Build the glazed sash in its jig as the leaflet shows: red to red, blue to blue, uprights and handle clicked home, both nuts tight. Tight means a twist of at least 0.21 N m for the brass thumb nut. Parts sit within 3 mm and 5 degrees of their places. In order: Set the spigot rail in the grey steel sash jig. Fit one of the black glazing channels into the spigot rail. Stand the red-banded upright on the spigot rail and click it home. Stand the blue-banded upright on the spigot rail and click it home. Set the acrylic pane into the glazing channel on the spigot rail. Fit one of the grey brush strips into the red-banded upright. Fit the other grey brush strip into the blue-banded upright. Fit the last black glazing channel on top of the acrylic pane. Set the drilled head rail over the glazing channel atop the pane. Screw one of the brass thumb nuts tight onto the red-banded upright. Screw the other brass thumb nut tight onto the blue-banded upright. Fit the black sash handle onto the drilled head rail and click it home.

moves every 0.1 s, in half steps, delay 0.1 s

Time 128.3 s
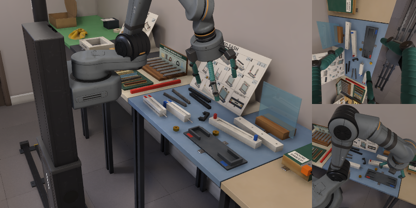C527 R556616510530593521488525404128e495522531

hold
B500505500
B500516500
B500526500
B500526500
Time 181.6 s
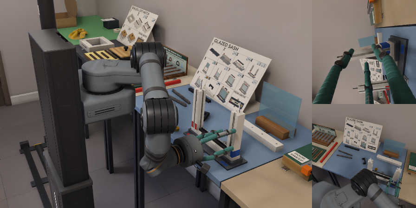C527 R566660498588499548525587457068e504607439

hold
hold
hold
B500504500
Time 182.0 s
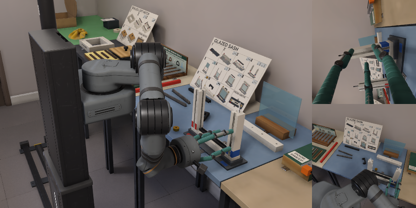C527 R564660497587499549525587457068e501607438

B500516500
B500528500
B500531500
B500521500
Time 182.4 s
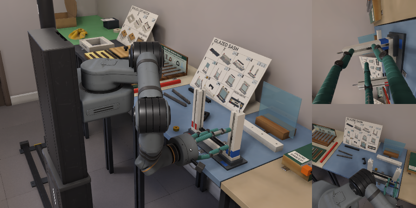C527 R562660502587499549525587457068e499606443

hold
hold
hold
hold
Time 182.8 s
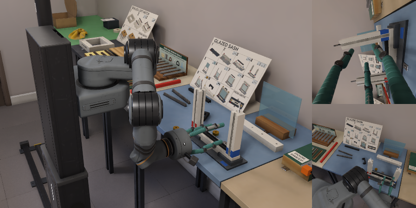C527 R559660507587499548525587457068e496607448

hold
hold
hold
hold
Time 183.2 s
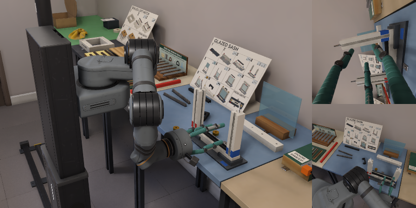C527 R559660507587499549525587457068e496607448

hold
R496472511489492506500
R495448526477484514472
R499442551467472522500
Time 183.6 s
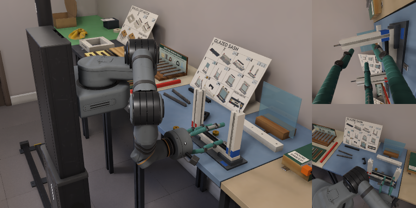C527 R558658508586502551525586454068e497602448

R505446574465462526500
R519456585466456528500
R533466585467454526500e602344661
R548470584469454523500e590376673
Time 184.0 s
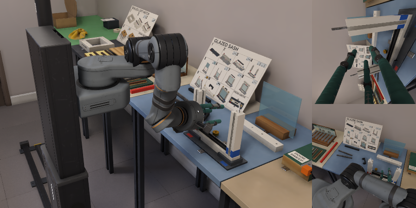C527 R560647521567533566522577440044e514564463

R556472580470458517500
R564474571472462511500
R570474564470464507500
R574476561469466502500
